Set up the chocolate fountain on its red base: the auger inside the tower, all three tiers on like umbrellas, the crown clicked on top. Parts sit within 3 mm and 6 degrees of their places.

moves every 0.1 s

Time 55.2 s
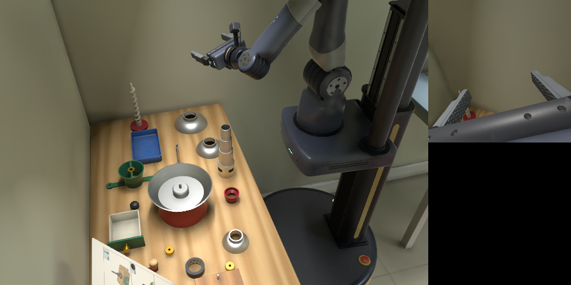C542 R490646527445515582580480557110e569568494

R500500501500500500460
R494500501500500500460
R485499503499499500460
R472501505496498498460
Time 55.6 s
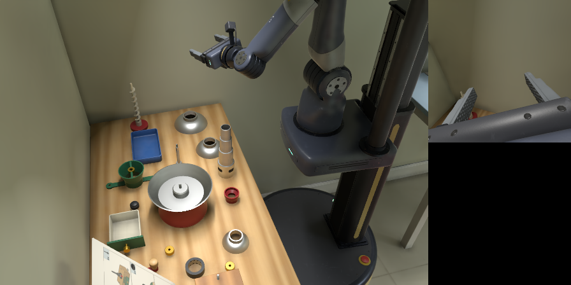C542 R485646527445517582579481558084e567568494

R461504506492497496467
R459506505489496495500
R463507505486495494500
R472506503488496494500
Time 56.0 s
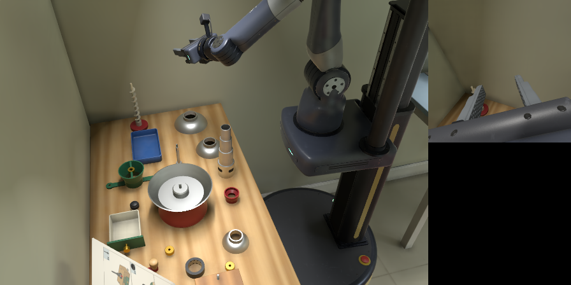C542 R470649529443533575575484564056e563569495

R481504502491497496500
R490502500495498498500
R497500500
hold
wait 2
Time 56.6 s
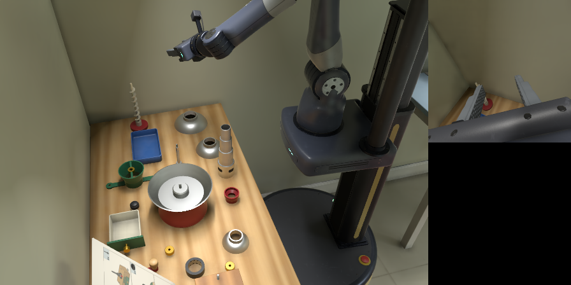C542 R464651530442541571573487567056e561569495

hold
hold
R501499501
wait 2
R499500501
R492502502499500499500
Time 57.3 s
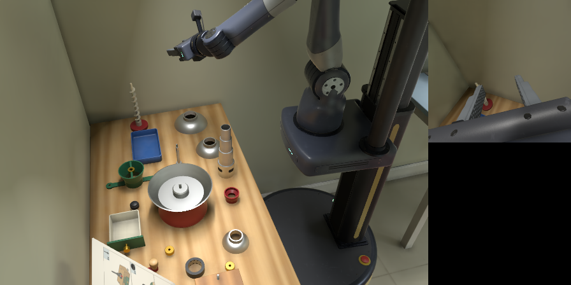C542 R465650530442541571573487567056e562569495

R482503504498499499500
R471506506494498497500
R465508507490498494500
R465509507488498492500
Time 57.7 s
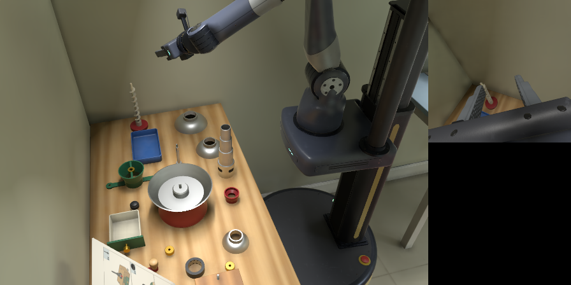C542 R453653532444551565571489570056e553571497

R468509506487497492500
R469510507486497491500
R469511508486498490500
R470513508486498490500
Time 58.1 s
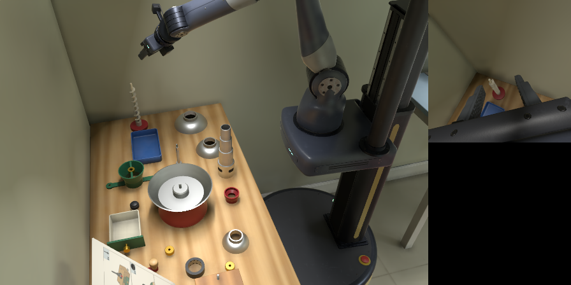C542 R438659535451571550568494574056e542576500

R472515508486498490500
R474519507487498489500
R476523507487498489500
R478529508489499490500
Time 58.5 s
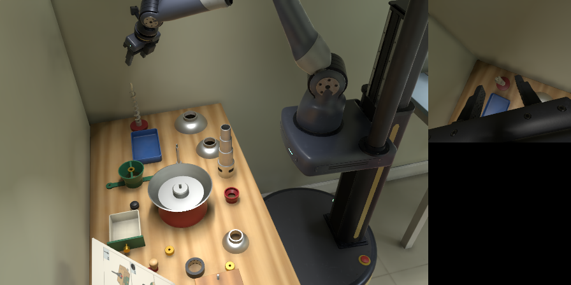C542 R426667537464587532565499576056e527585507

R482533508492500492500
R490527505496500496500
R496519502498500499500
R500508501
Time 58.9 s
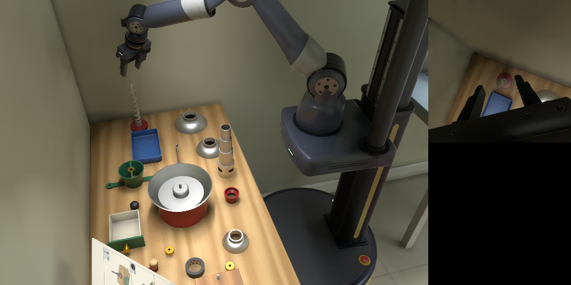C542 R421679539471592525565500576056e517594511

R501502501
hold
hold
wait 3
R501498499
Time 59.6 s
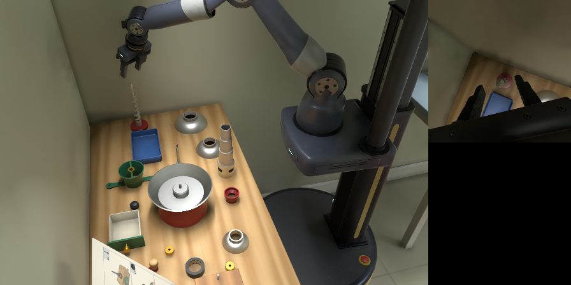C542 R421680539471592525565500576056e516594511

hold
R501499500
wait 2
R503493498
R504488496
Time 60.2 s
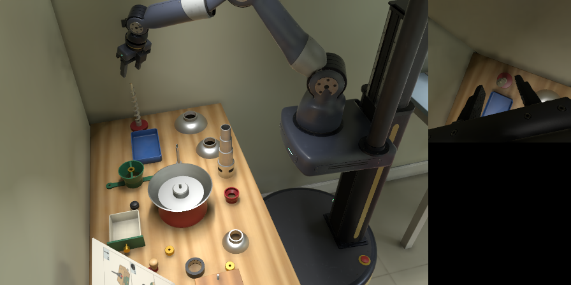C542 R421678539470592525565500576056e517594510

R503490494
R502498494
R501506497
R500510500
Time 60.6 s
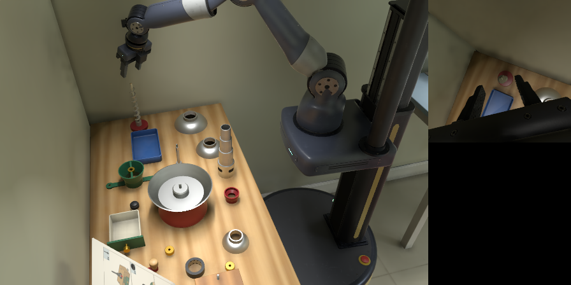C542 R422678537471592525565500576056e518593509

R500507501499500499500
hold
R501499500500500500500
hold
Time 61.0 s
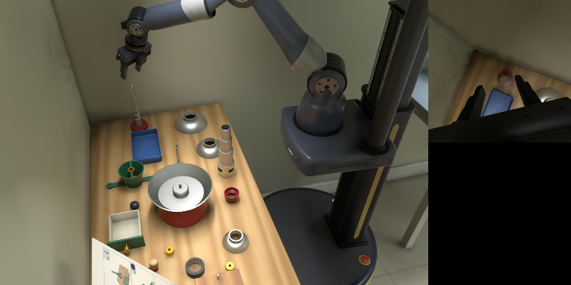C542 R421680537471593524565500576056e517594510

R501501500500500500467
R499508501
R498516502
R497523503
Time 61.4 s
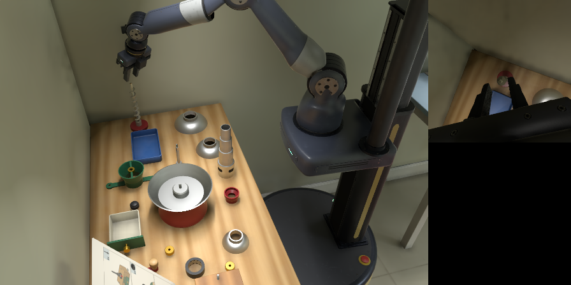C542 R420685537471593524565500576027e515595510

R497524503
R498520503
R499514502
R500507501
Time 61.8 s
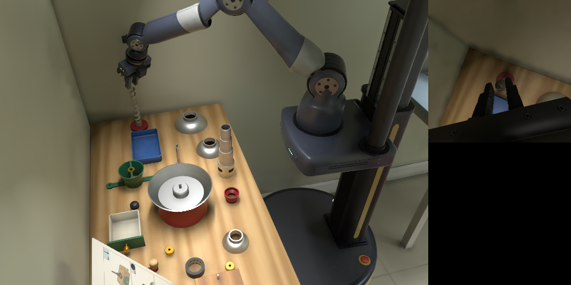C542 R419694539472593524565500576023e511600511

hold
hold
R501499500500500500477
hold
hold
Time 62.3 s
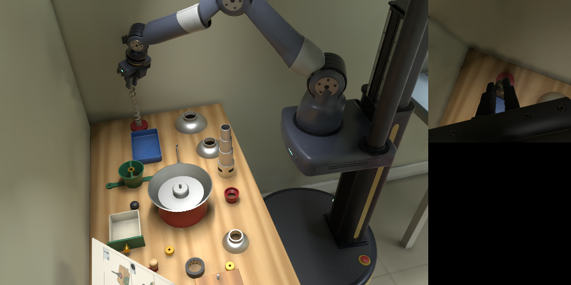C542 R419694539472593524565500576011e511600511

hold
hold
hold
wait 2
R501493500
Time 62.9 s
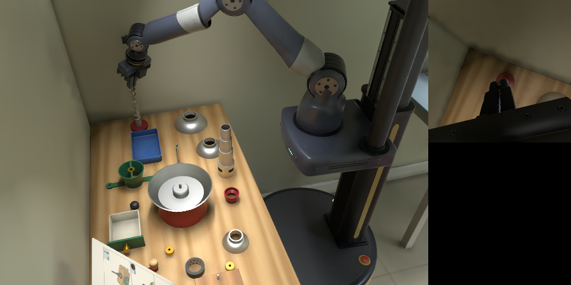C542 R419693539472593524565500576006e511600511

R501486500
R502481500
R503480498
R505475491500499500500
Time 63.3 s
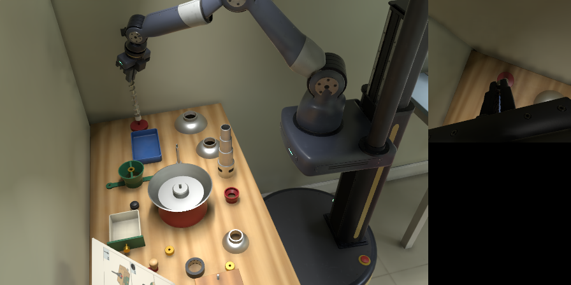C542 R420686538471593524564500576006e513597511

R509471482500497500500
R514470472500495500500
R518472464500494500500
R520475459500493500500
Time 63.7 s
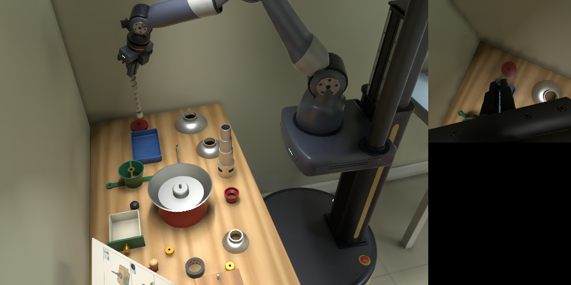C542 R426673524469593522558500581006e522588505

R521479458500493500500
R521482457500493500500
R521483456500492499500
R521485455500491499500
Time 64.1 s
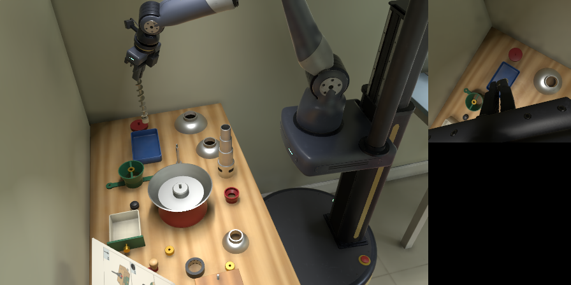C542 R435665505467593519548499588006e533580498

R521486455499491500500
R521488455499491500500
R522489454499490500500
R521490455500490500500
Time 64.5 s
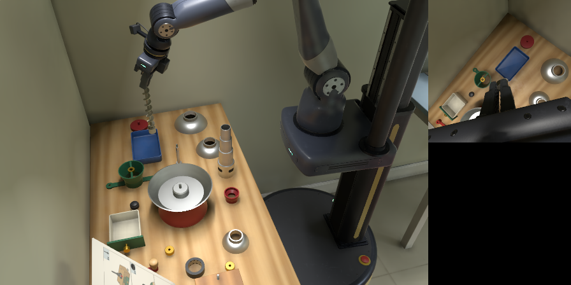C542 R444660485464592514535500594006e543575492

R521491454500490500500
R522493454500490499500
R522493454499489500500
R522495454499488500500
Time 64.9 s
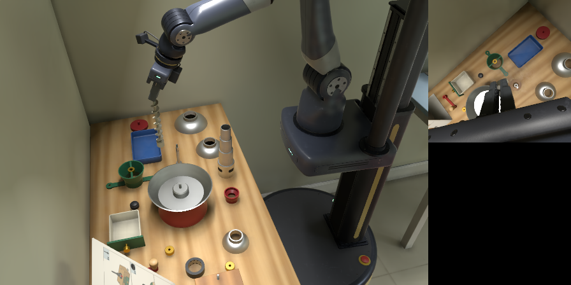C542 R454657464463592508519499598006e551573488

R522496454500488500500
R521499454500489500500
R521502454499489499500
R520507458499489499500
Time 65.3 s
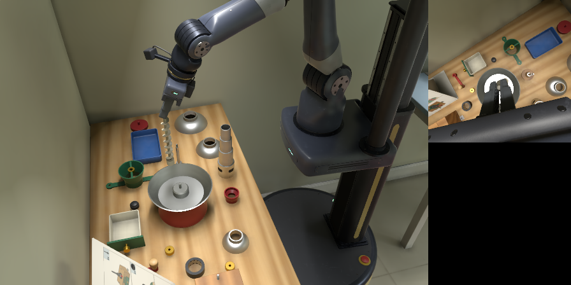C542 R464657444462593501502499600006e555572484

R517511464500491500500
R511513477500494500500
R506513489499497500500
R502507497499499500500
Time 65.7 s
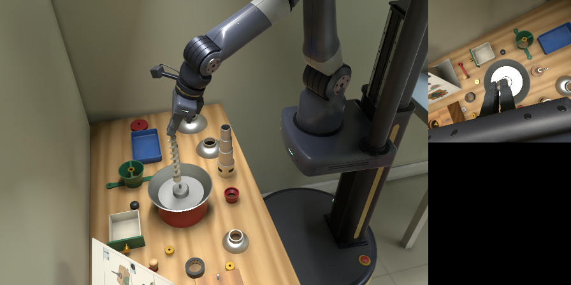C542 R468663435462593498494499600006e554573481

hold
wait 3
R500500502
R499500502
R500500502
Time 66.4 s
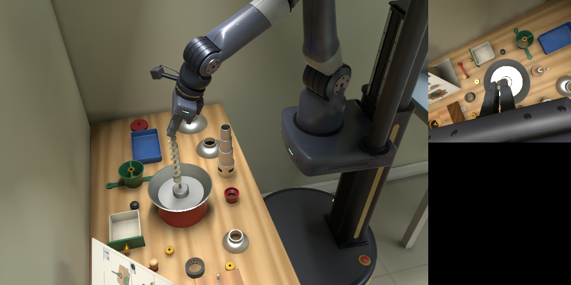C542 R468663435462593498494499600006e554573480

hold
hold
hold
R503504501
R506509501
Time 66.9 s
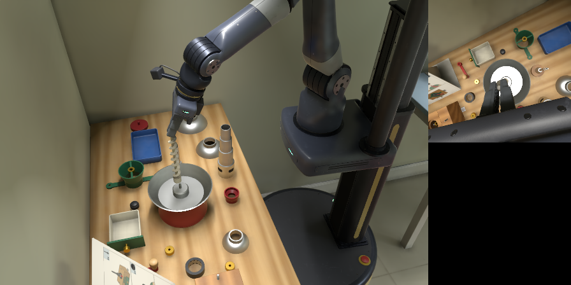C542 R468664436462593498494499600006e554573480

R505512501
R502512501
R500511501
R500509501
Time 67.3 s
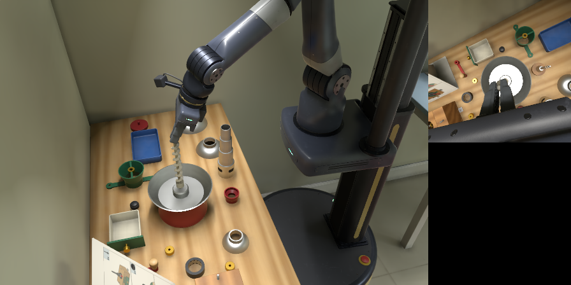C542 R469669436462593499494499600006e553573479

R501507501
R501506501
hold
hold
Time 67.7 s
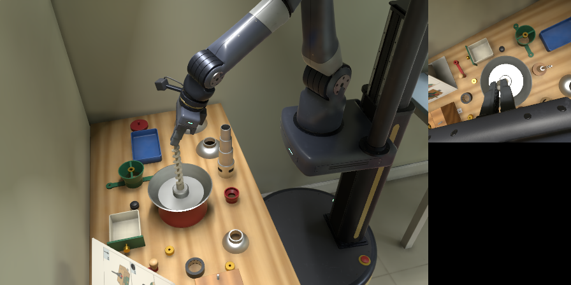C542 R469671436462592499494499600006e552574479

R500502501499500499513
R500501501
hold
R501497501500500500516
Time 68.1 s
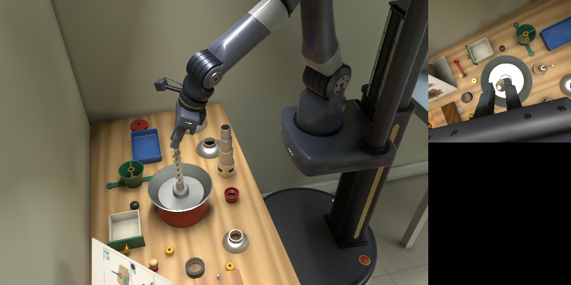C542 R469672436463593498494500600024e552574479

R503490501
R505483501
R508480505
R513481511
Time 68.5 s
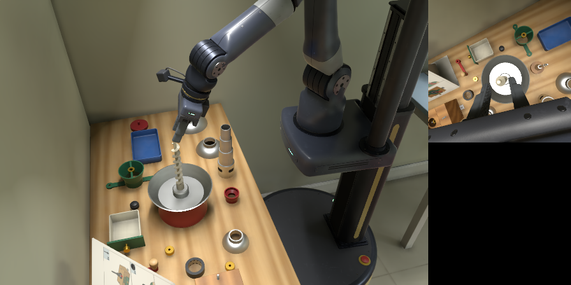C542 R472665437463593498494500600034e556572481

R522486521500502499500
R530493529500503498500
R535501535500504497500
R536506537500505497527
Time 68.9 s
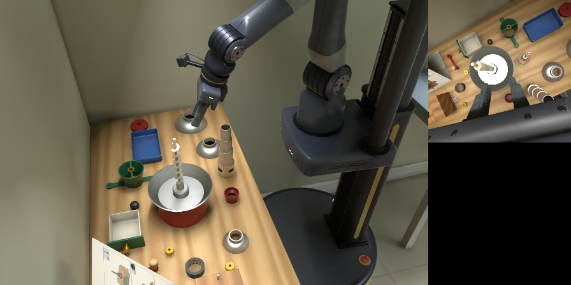C542 R485663450465594499499500600034e568569490

R536511538500506496500
R534515537501506496500
R533520537501506496500
R530524535500507497500
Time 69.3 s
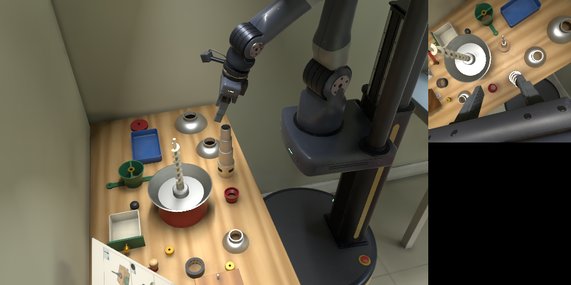C542 R500670466470595503509500600061e580568497

R523528529500507497500
R516530522500506498500
R507526513500504499500
R501519506
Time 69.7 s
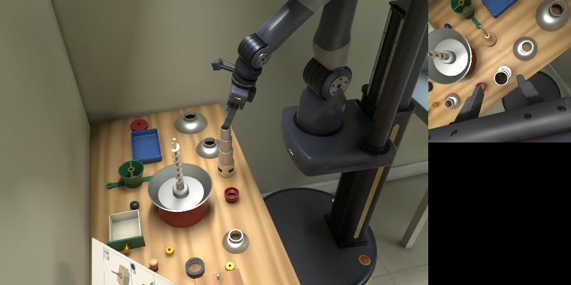C542 R506682474473596505516500599061e580568497

R500510502
hold
R500500500
hold
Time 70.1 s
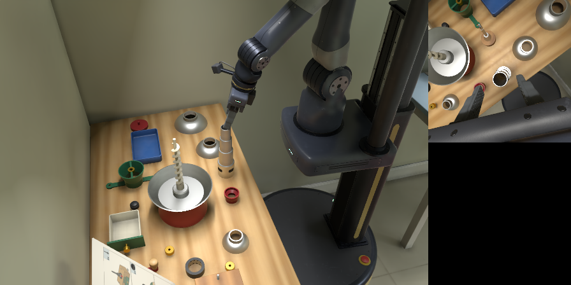C542 R505683475473596505516500599061e578568496

R499501500
R498506501
R497512501500500500485
R496519501500500499500
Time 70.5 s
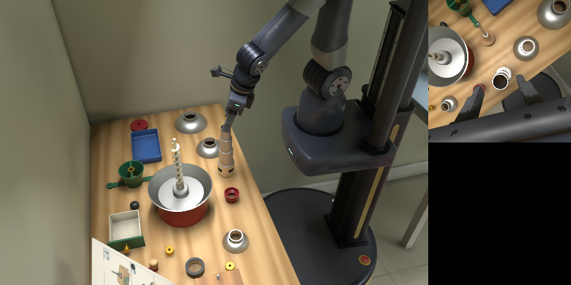C542 R504687475473596505516500599056e574568495

R496523501
R496522501
R497518501
R498514501
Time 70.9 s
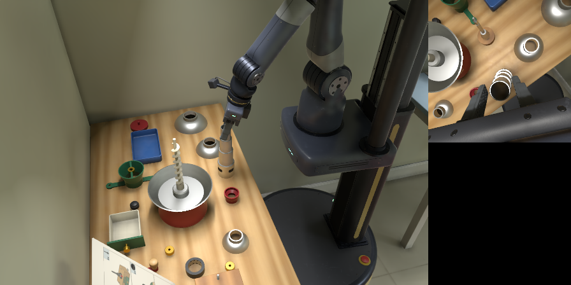C542 R503696475474596505517499599046e563569491

R498510501
R499505501
hold
hold
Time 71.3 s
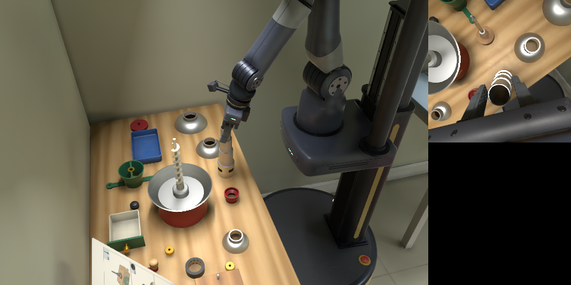C542 R502699475474596505517499599046e560570490

R500499500500500500460
R500499500500500500460
R500500501500500500460
R501500501500500500467
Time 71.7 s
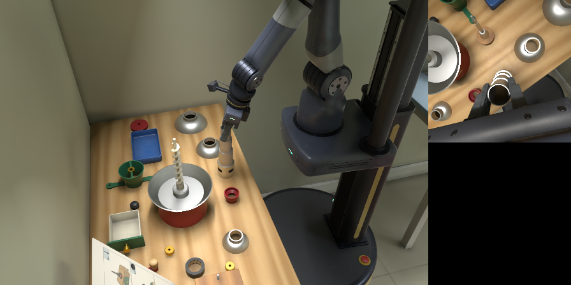C542 R502698475474596505517499599031e560570490

hold
hold
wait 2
R500492501
R500481500
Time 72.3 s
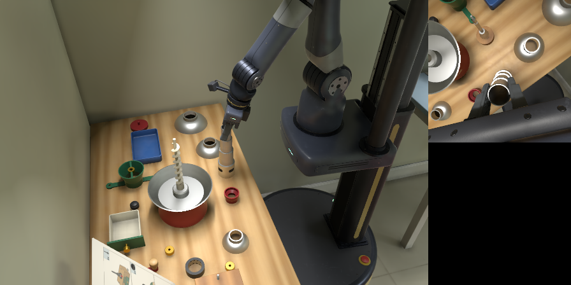C542 R502697475474596505516499599031e562570490

R498469499
R496459497500499501500
R493453493500498501500
R491452490500497500500
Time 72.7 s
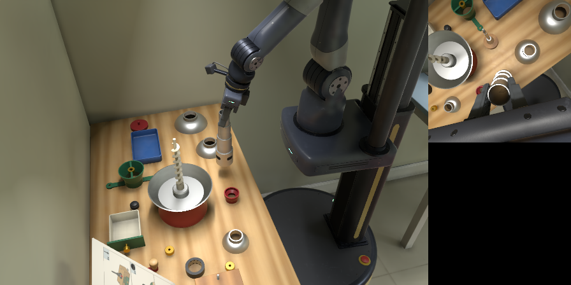C542 R501680473473596505515499599031e575568495

R488452487500497500500
R486452485500497500500
R485454484500497500500
R483455482499496500500
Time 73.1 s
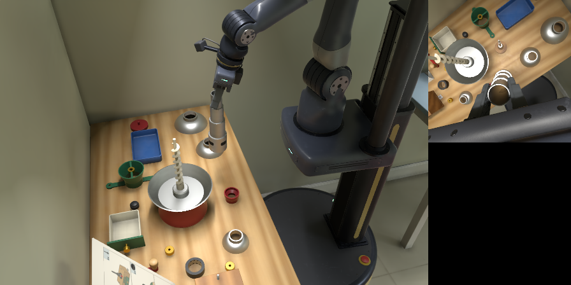C542 R495660466474597503510499599031e581568498

R482456481499496501500
R481457479500496501500
R480459478500496500500
R478459477500496500500
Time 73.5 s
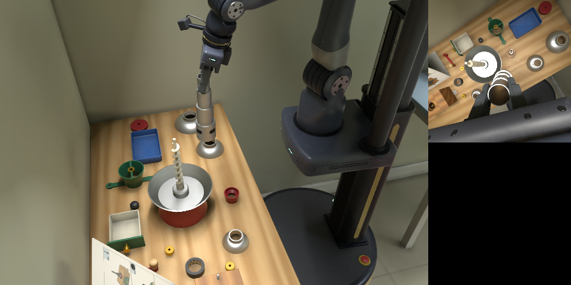C542 R488643458474596502504499600031e576568495

R478461477500497500500
R477461475499497501500
R475464473499496501500
R475469474500496500500
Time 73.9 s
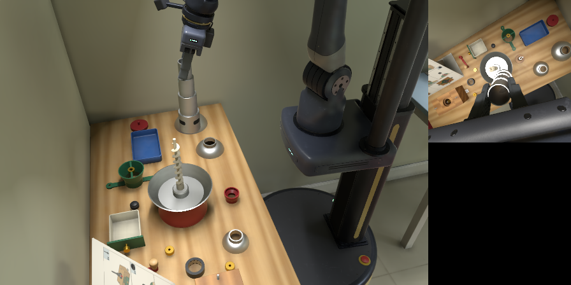C542 R476624445474597499498500600031e565569489

R477479476500497500500
R482490480
R489500488499499501500
R495508495
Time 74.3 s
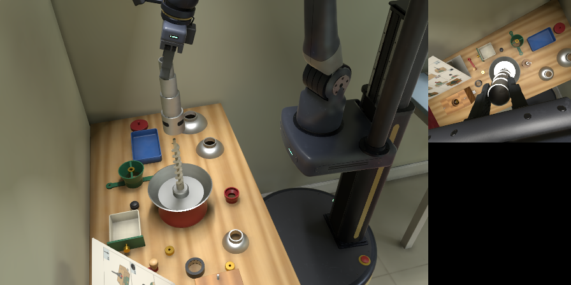C542 R468619436474597499494500600031e555572482

R499506499
R500501500
hold
hold
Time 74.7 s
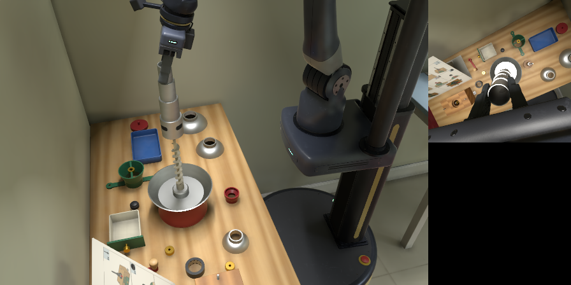C542 R468621435474596498494500600031e555572482

R501508502
R501518502
R501529502
R501537501
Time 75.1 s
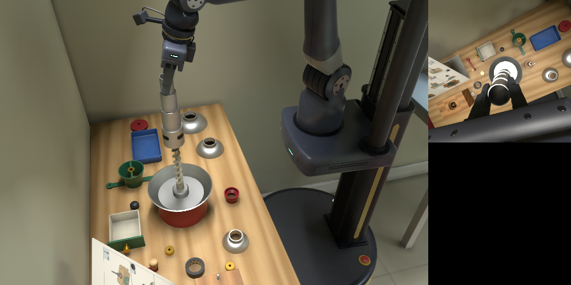C542 R468631435474596498495500600031e555572483

R501543501
R501545501
R501545501
R501545501
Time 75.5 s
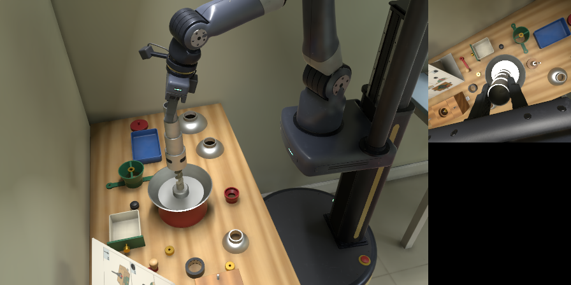C542 R468652436474596498495500600031e554573481

R501544501
R501542501
R501535501
R501527501
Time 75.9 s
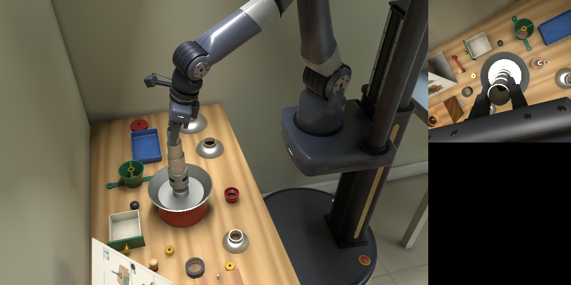C542 R468669436474596499495500600031e549575479

R501519501
R501515501
R501513501
R501513501
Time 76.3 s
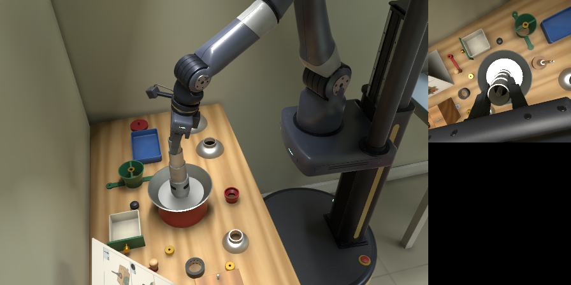C542 R468677436474596499495500600031e546576477

R500511501
R500507501
R501503501
hold
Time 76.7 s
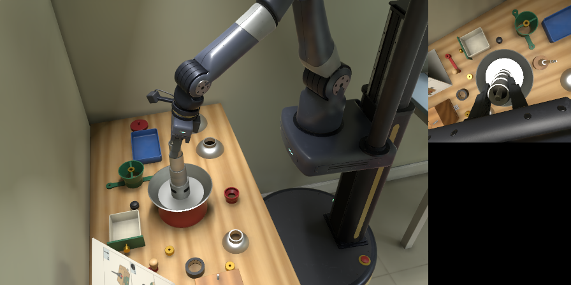C542 R468679436473596499495500600031e545577476

hold
hold
R500499501
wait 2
R501499501
